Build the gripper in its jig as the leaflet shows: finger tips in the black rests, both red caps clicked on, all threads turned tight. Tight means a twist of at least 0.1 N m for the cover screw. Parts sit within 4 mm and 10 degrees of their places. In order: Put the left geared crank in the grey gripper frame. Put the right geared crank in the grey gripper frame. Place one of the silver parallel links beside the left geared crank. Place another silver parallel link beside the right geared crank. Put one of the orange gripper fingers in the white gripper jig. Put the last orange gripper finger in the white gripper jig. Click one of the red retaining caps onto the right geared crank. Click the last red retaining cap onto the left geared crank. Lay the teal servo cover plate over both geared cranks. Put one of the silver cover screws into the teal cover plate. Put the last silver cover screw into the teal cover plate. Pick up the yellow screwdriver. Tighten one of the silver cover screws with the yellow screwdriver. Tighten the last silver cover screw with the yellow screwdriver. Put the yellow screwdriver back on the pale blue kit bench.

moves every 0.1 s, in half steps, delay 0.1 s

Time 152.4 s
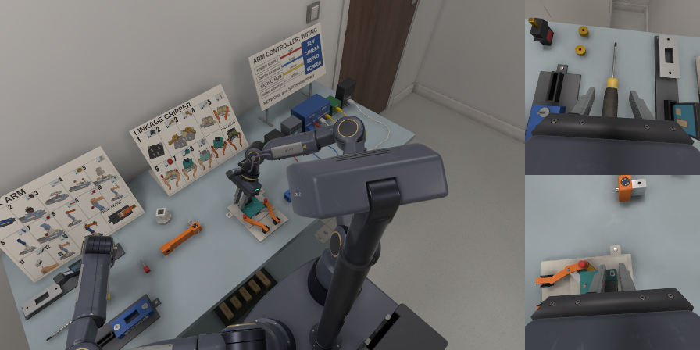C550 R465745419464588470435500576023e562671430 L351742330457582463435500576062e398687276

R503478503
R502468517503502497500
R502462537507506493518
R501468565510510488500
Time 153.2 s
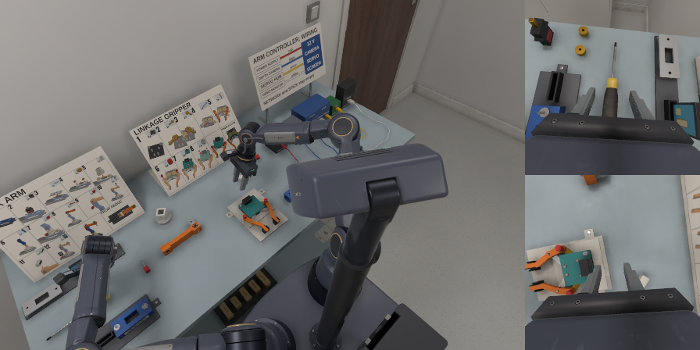C550 R466737440474595483444500583041e557666428 L351742330457582463435500576062e398687276

R504500606515516478500
R506500602515516478500
R504500598513516479500
R503500588512514481500
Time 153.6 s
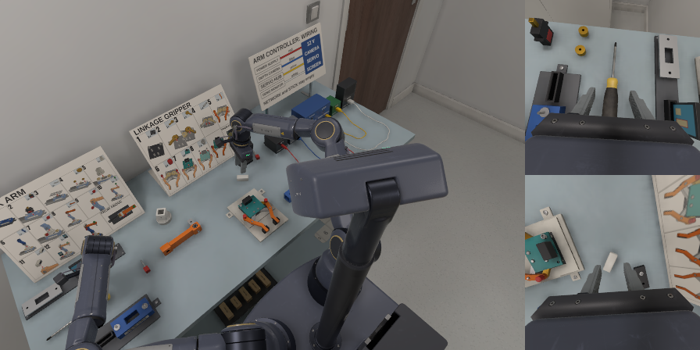C550 R467737462488599494454500589041e545669429 L351742330457582463435500576062e398687276

R504502576509512483500
R503502561507508487500
R502504545504504493500
R502504523503502497500
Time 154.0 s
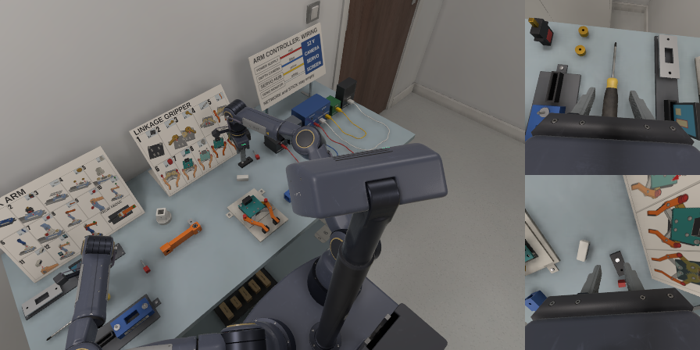C550 R467738477499600500461500592041e531676428 L351742330457582463435500576062e398687276

hold
R503498500
hold
hold
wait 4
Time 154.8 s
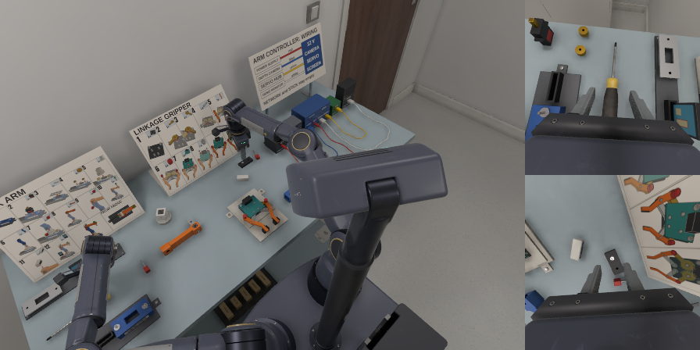C550 R467738479499600500462499592041e528679428 L351742330457582463435500576062e398687276

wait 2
R501518499499500499484
R500536497
R500550497
R503548497
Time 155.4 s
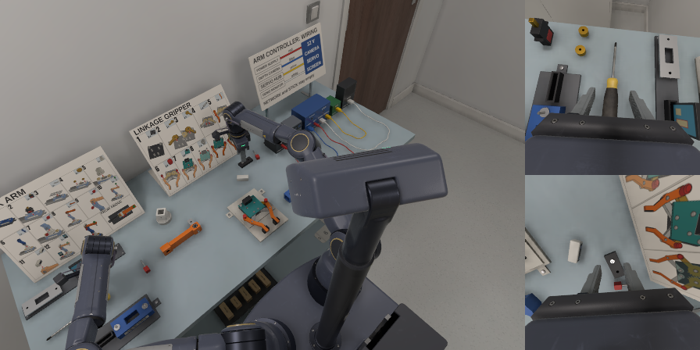C550 R467743479500600500462500592037e527681428 L351742330457582463435500576062e398687276

R504540499
R501530499
R501516499
hold
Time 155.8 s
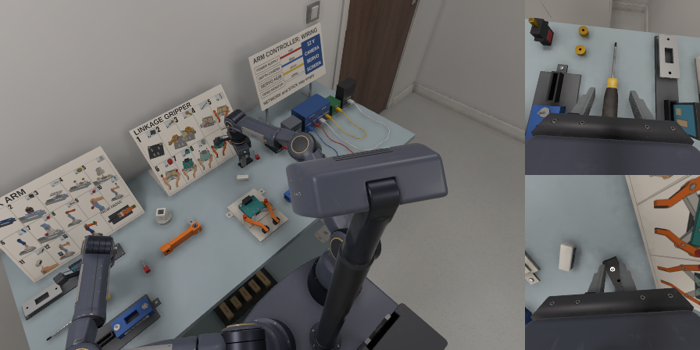C550 R467751479500600500462500592025e528684430 L351742330457582463435500576062e398687276

hold
R503498500500500500475
hold
hold
hold
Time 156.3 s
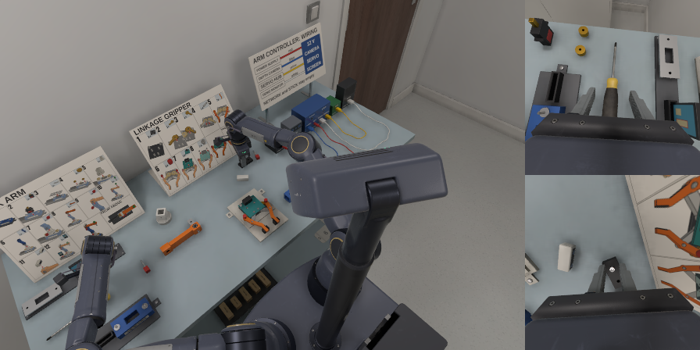C550 R467751479500600500462500592025e528684430 L351742330457582463435500576062e398687276

hold
hold
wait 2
R503494497
R503486497
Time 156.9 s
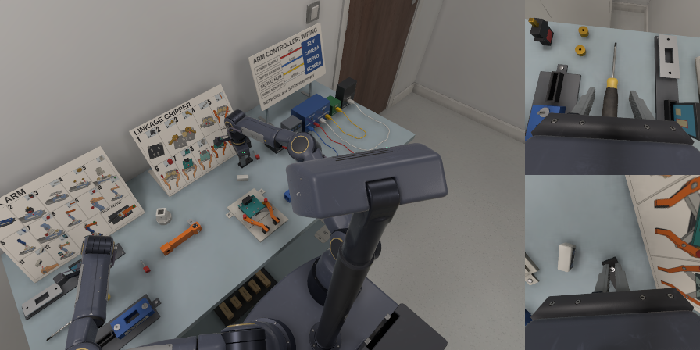C550 R467751479500600500462500592010e528684430 L351742330457582463435500576062e398687276

R501480499
R502474496
R505456487500496500500
R509440472500492500500
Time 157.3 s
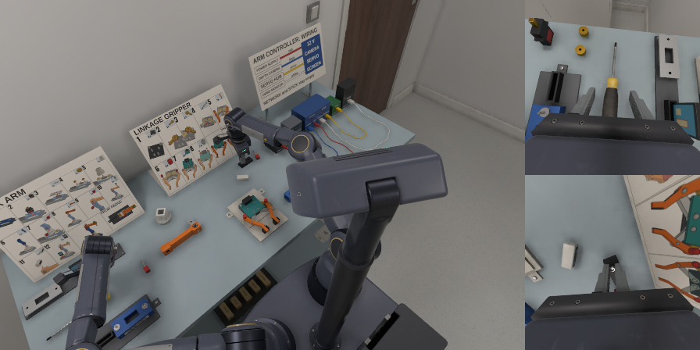C550 R467748479500600500462500592010e528683429 L351742330457582463435500576062e398687276

R514444440500486500500e541436491
R521462411500482500500
R527478395499482499500
R528488388497480500500
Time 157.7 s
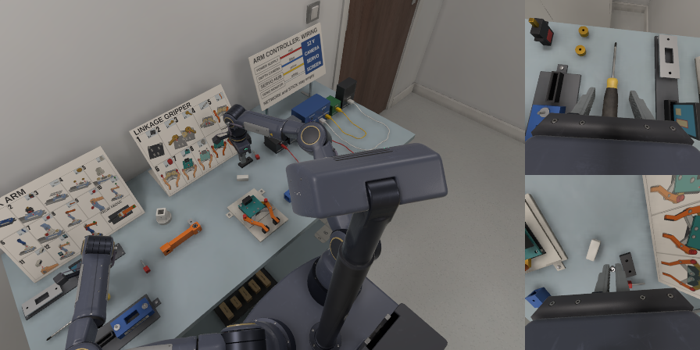C550 R469737468500600501453499588010e536670427 L351742330457582463435500576062e398687276

R526498388497480500500
R524500389500480500500
R525504396500482500500
R522506410497484500500
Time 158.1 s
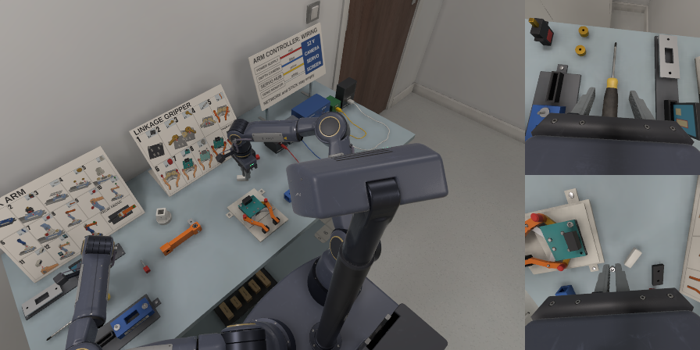C550 R474736444500600501441500581010e548659424 L351742330457582463435500576062e398687276

R517512434497490500500
R511516454
R506510475
hold
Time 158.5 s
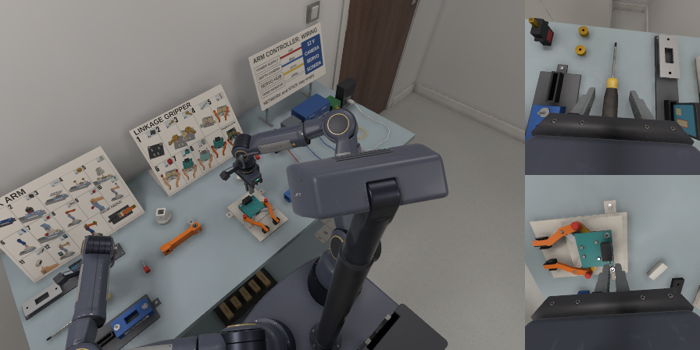C550 R477739430500600500435500576010e551655421 L351742330457582463435500576062e398687276

hold
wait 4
R507500504500498500500
R511502509
R511510509
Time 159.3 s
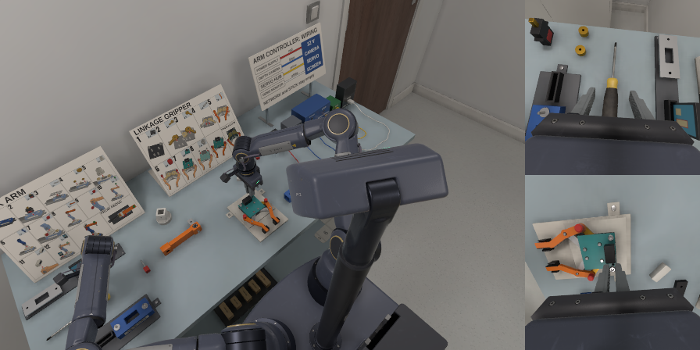C550 R478739429500600500435500576010e552655421 L351742330457582463435500576062e398687276

R507518504
R504528502
R501528499
R501518499
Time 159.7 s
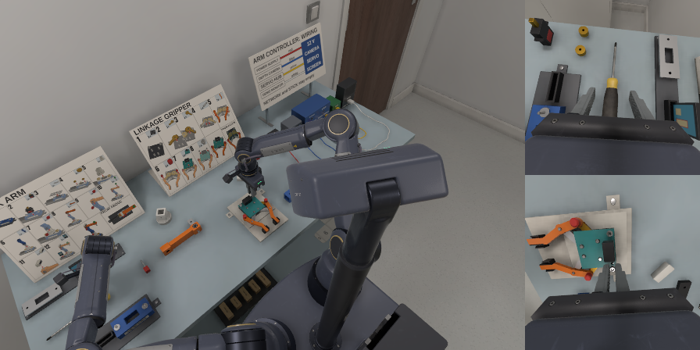C550 R479743430500600500434500575010e552656422 L351742330457582463435500576062e398687276

hold
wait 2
R503500500
R503502500
R503506500
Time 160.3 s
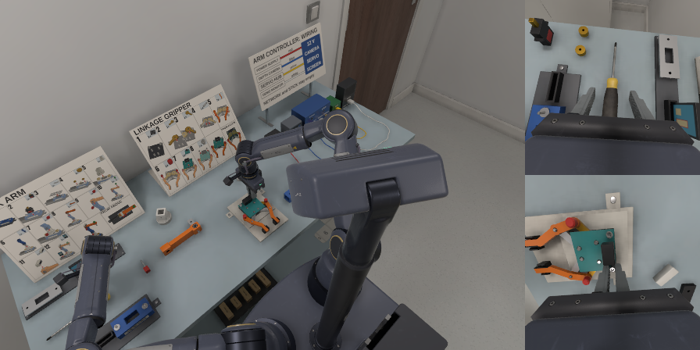C550 R479745430500600500434500575010e551657423 L351742330457582463435500576062e398687276

R503506500
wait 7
R503500500500500500513
hold
hold
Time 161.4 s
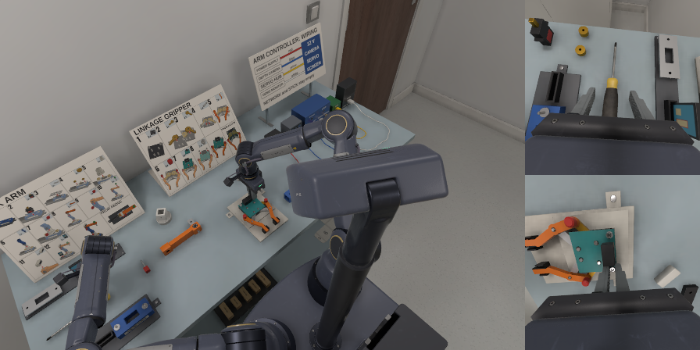C550 R479747430500600500434501575010e551658423 L351742330457582463435500576062e398687276

hold
hold
R501498499
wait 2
R501480499
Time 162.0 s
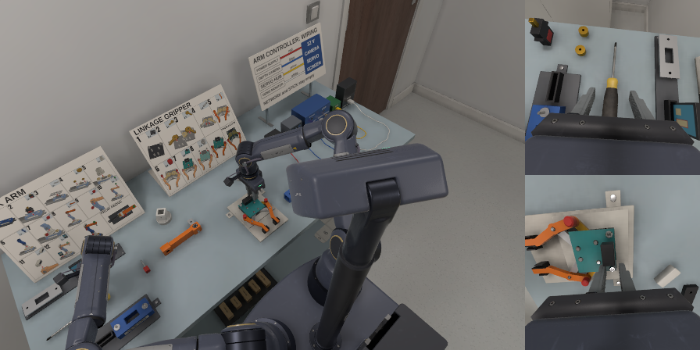C550 R479747430501600500434501575023e551658423 L351742330457582463435500576062e398687276

R503462500
R501448499
R501448499
R501452499
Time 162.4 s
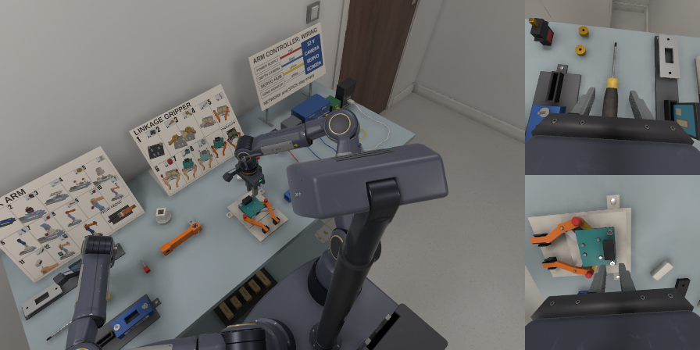C550 R479739430500600500434501575023e553655421 L351742330457582463435500576062e398687276

R503466500
R503480500
R501492499
hold
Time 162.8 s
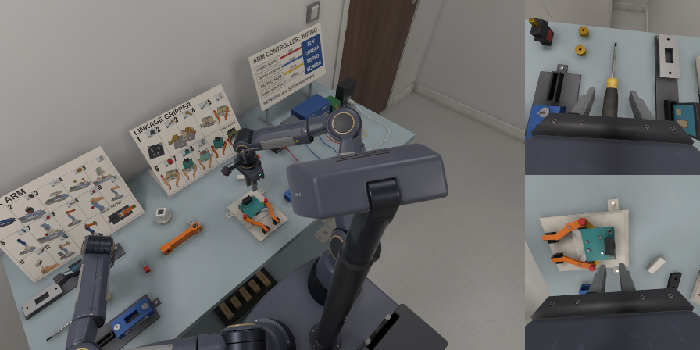C550 R479733431501600500434501575023e554652419 L351742330457582463435500576062e398687276

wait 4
R506502503501504501500
R511506506503512503500e513508507
R517512512504520504500e524516513
R522518518507528507500e532522516
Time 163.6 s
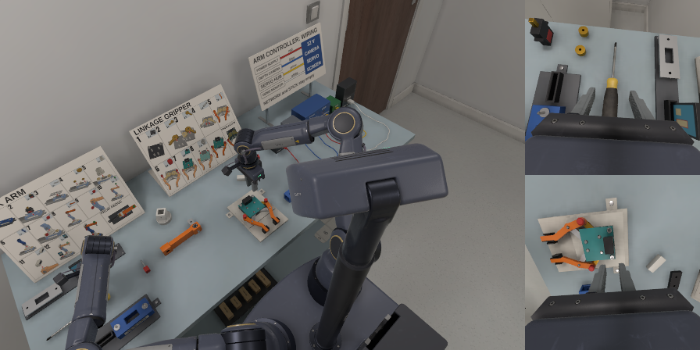C550 R480733431500600500437499578023e555653420 L351742330457582463435500576062e398687276

R528522523507536510500e542526515
R529520525507542513500e553530516
R533518526508548517500e563534514
R536514529509554521500e570534510
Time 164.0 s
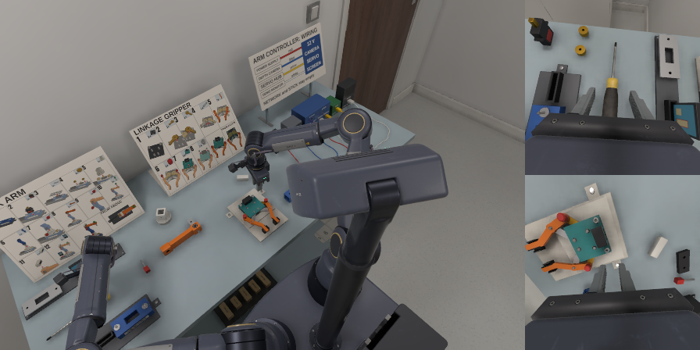C550 R485738436494600506458492591023e564658423 L351742330457582463435500576062e398687276

R537510531509558527500e579536505
R535502531508558531500e582536499
R536492529508558534500e584538492
R536484529508560537500e584534484
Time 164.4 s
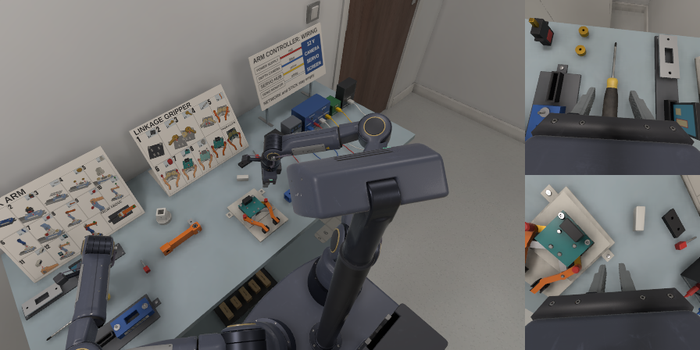C550 R492740442480596517500482598023e580665424 L351742330457582463435500576062e398687276

R536476526507558540500e583532477
R533468524506552541500e577528471
R532466519505546540500e570526469
R532464516503542538500e565522466
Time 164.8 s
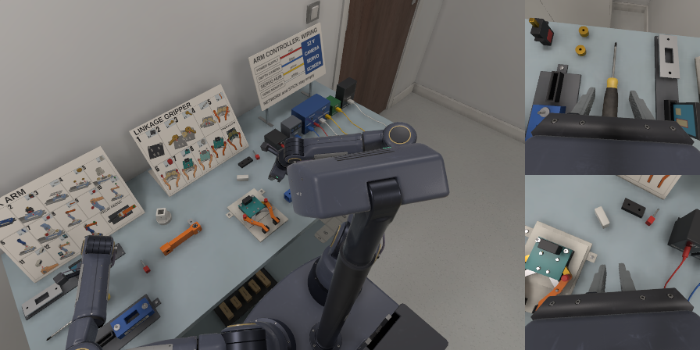C550 R499735448464587534543484589023e597671419 L351742330457582463435500576062e398687276

R529466514503534533500e555518467
R525468509504528527500e542514471
R520474506504520521500
R514482503502514514500
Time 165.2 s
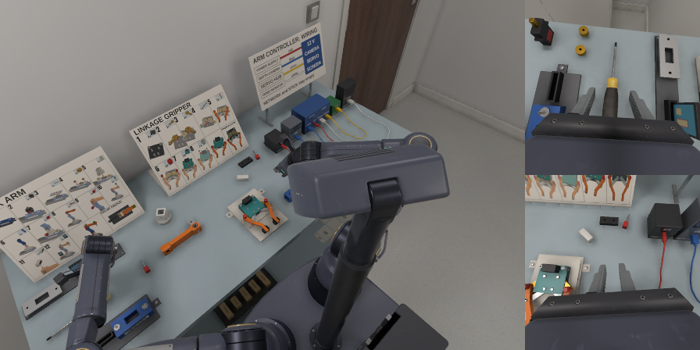C550 R505728451454576546568496574023e609675412 L351742330457582463435500576062e398687277

R507490502501508507500
hold
hold
hold
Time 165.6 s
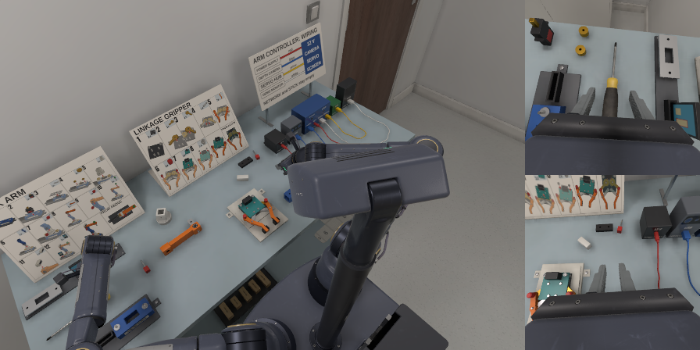C550 R507726452452572550573500569023e612676410 L351742330457582463435500576062e398687277

hold
hold
R503500497
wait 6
L493512490500502500484
L482528481
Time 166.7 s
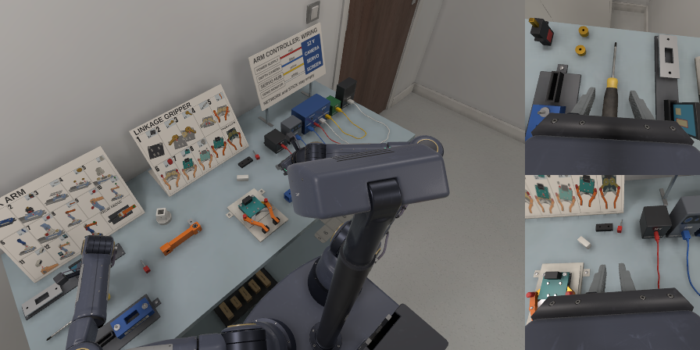C550 R507726451453572550572500569023e612676409 L351742330457582463435500576062e398687277

R500498497 L477538475
L478536480500502500500
L483530483
L489522488
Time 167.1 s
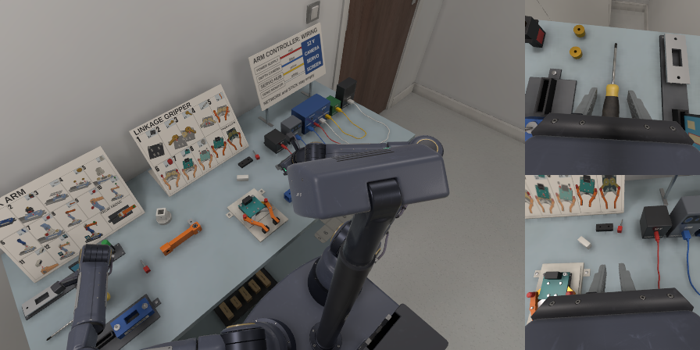C550 R507726451453572550572500569023e612675409 L347749326456582463436500577048e398690274

L493512493
hold
hold
hold
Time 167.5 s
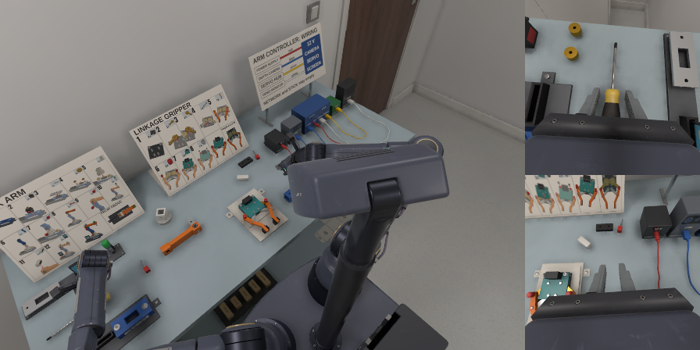C550 R507726451453572550572500569023e612675409 L345752324456582463436500577046e398692273

L501498499501500501460
L501498499501500501460
L501498499500500500460
L501498499500500500463
hold
